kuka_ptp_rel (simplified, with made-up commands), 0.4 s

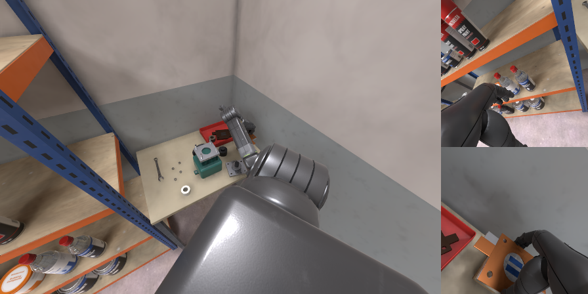R joints 6 29 38 93 -20 -104 68, 247 -665 142, -2 -4 -100, -44 -90 5, 89, tips 15 -6 125, 24 99 125, 7 99 126, -11 42 56, -22 42 51. L joints -11 6 -3 136 5 -88 3, 329 198 143, 0 0 -100, -100 8 0, 96, tips 15 12 123, 21 -106 124, 4 -106 125, -13 -107 122, -28 -104 102. Torso joints 384. Base. Head -58 47. Camera 32 -70 715, 36 -57 -74, -85 -53 0

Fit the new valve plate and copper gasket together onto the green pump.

R: PTP_REL {A1 -4.48, A2 -0.81, A3 -1.59, A4 10.95, A5 5.94, A6 1.12, A7 -10.08}
R: GRIP(74.9)
L: PTP_REL {A1 0.02, A2 -0.02, A3 -0.04, A4 0.00, A5 -0.06, A6 -0.02, A7 0.01}
